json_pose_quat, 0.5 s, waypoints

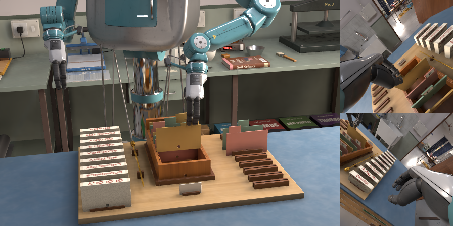R 422 -111 242, 0 0 -100, 87 49 0, 25, tips 15 27 125, 21 66 125, 4 67 125. L 432 314 165, 2 -8 -100, -92 -38 1, 0, tips 16 -40 124, 20 -54 124, 4 -52 123. Base. Camera 1687 703 690, -88 -32 -36, -33 94 -3
{"right": {"position": [0.422, -0.111, 0.242], "rotation": [0.000, -0.507, -0.862, -0.001], "gripper": 0.025, "thumb": [0.015, 0.027, 0.125], "index": [0.021, 0.066, 0.125], "middle": [0.004, 0.067, 0.125]}, "left": {"position": [0.432, 0.314, 0.165], "rotation": [0.027, 0.832, -0.554, 0.029], "gripper": 0.000, "thumb": [0.016, -0.040, 0.124], "index": [0.020, -0.054, 0.124], "middle": [0.004, -0.052, 0.123]}, "base": [0.000, 0.000, 0.000]}

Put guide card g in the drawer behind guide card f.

{"right": {"position": [0.422, -0.111, 0.243], "thumb": [0.015, 0.026, 0.124], "index": [0.021, 0.066, 0.126]}, "left": {"position": [0.432, 0.314, 0.158], "rotation": [0.027, 0.834, -0.551, 0.029], "thumb": [0.016, -0.054, 0.119], "index": [0.020, -0.047, 0.122], "middle": [0.005, -0.047, 0.120]}}
